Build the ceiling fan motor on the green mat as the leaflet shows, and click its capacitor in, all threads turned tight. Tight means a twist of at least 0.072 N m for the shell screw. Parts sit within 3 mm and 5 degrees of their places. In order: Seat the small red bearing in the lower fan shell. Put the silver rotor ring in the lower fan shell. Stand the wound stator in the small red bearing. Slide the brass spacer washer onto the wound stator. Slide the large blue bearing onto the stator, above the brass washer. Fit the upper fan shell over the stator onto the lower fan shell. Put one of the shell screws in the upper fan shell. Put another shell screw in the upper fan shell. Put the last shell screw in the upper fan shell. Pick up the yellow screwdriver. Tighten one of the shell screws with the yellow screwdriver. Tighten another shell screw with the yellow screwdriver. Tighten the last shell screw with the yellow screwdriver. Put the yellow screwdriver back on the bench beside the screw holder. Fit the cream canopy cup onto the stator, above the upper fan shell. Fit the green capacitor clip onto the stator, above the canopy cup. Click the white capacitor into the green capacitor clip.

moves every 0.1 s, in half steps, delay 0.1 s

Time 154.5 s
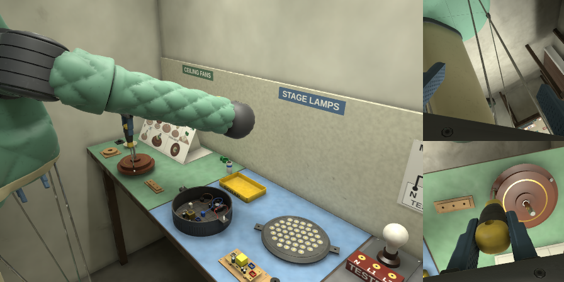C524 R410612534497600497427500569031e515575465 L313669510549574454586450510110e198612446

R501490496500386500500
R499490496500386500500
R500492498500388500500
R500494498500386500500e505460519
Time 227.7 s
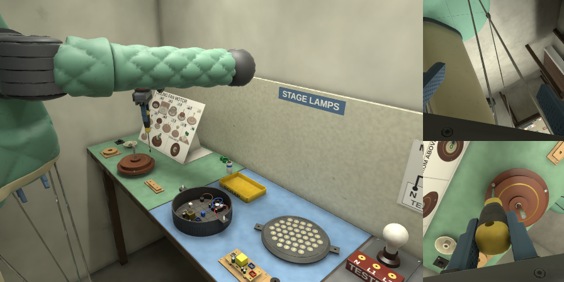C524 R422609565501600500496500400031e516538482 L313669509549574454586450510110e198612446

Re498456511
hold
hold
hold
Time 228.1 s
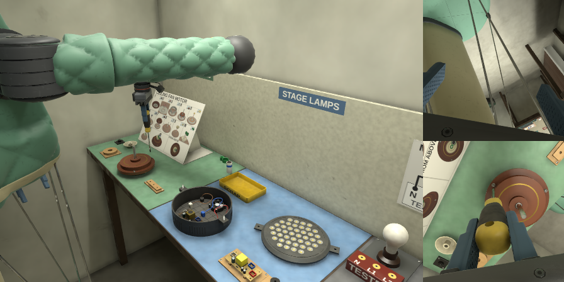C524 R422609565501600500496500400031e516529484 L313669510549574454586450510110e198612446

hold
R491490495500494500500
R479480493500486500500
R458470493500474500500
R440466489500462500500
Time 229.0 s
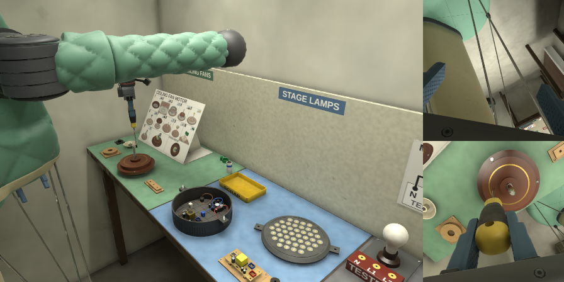C524 R405602562501600501532500405031e508525494 L313669510549574454586450510110e198611446

R433532486500456500500
R450534490500468502500
R474528492500482502500
R493514495
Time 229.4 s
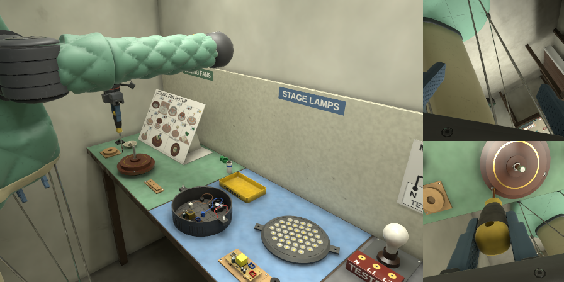C524 R390608560501600500561500421031e500528503 L313669510549574454586450510110e198613446

R499504496
hold
hold
hold
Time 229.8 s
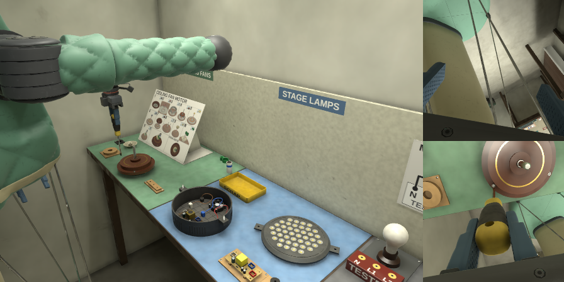C524 R389611560500600501563500423031e499530504 L313669509549574454586450510110e198613446

hold
hold
hold
hold
hold
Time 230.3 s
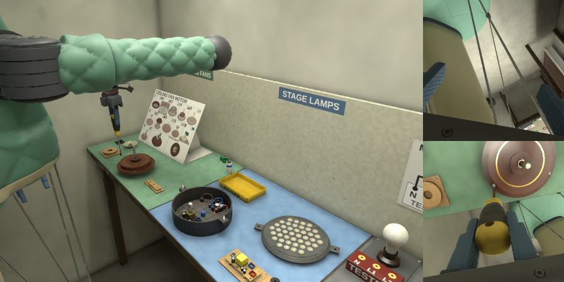C524 R389611560500600501563500423031e499530504 L313669510549574454586450510110e198613446

R502500498
R502506498
R501514496
R501520496
R502520498
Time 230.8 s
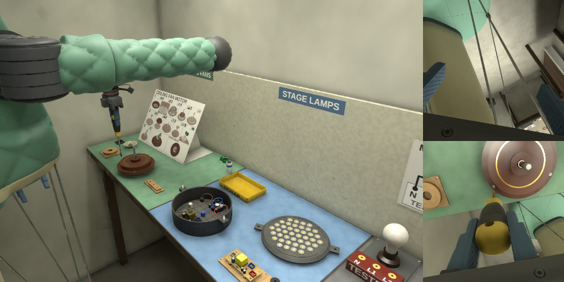C524 R389612560500600501563500423031e499531504 L313669510549574454586450510110e198613446

R502516498500508500500
R499508496500546500500
R499502496500586500500e496520501
R499500496500608500500
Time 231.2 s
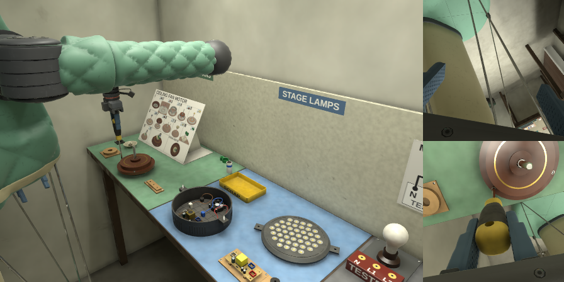C524 R389616560501600501553500415031e499534504 L313669510549574454586450510110e198612446

R502500498500612500500
R502500498500612500500e499532496
R502500498500612502500
R502500498500612500500e497530496
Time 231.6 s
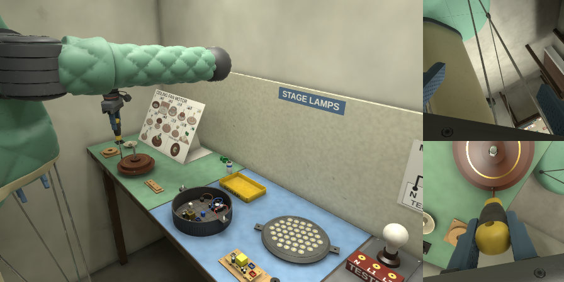C524 R389616560501600500475500403031e499540503 L313669509549574454586450510110e198612446

R499500496500614500500
R499500496500612500500
R501500496500612500500e499536492
R502500498500612502500
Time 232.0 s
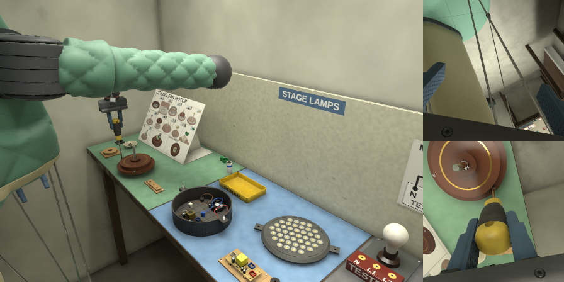C524 R389616560501600499412500453031e499546501 L313669510549574454586450510110e198612446

R502500498500614502500e497534492
R502500498500612500500
R502500498500612500500
R501500496500614500500e496538490
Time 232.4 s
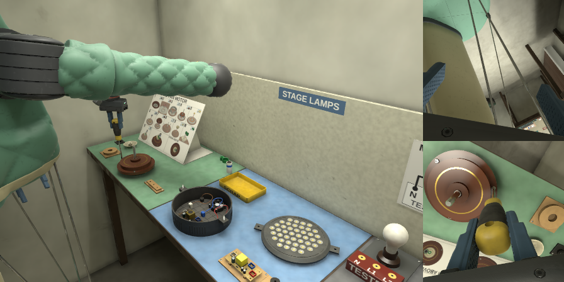C524 R389616560500600499405500532031e499553499 L313669509549574454586450510110e198612446

R501500496502614502500
R501496496502600500500
R502484498500558500500
R502474498500506500500
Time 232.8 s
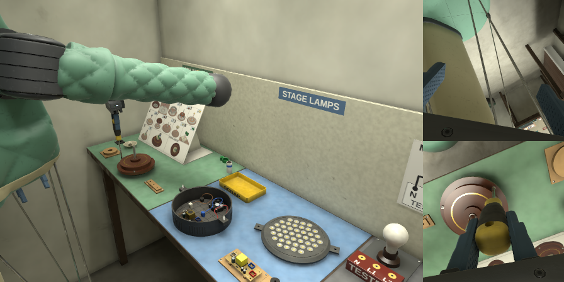C524 R389616560499600500456500590031e499560497 L313669509549574454586450510110e198612446

R502476498500446500500e504468510
R499486496500406500500e504462512
R499488496500386500500e504460512
R500490498500386500500e502462512
